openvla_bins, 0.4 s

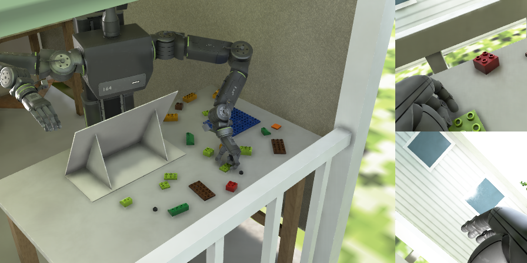R -434 -13 1403, 34 93 16, 58 -7 -81, 81, tips 13 -10 103, 18 89 104, 3 90 105, -11 90 102, -24 88 86. L 104 134 1757, -25 93 26, -75 -36 55, 25, tips 13 -13 90, 13 -65 91, 5 -37 62, -8 -34 56, -18 -33 50. Base. Camera 1077, 0 -84 -55

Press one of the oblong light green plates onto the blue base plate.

128 128 128 128 128 128 255 128 128 128 128 128 128 128 128 128 128 128 128 128 128 128 128 131 130 128 128 128 81 128 128 128 128 128 128 128 128 128 128 128 128 128 128 128 128 128 128
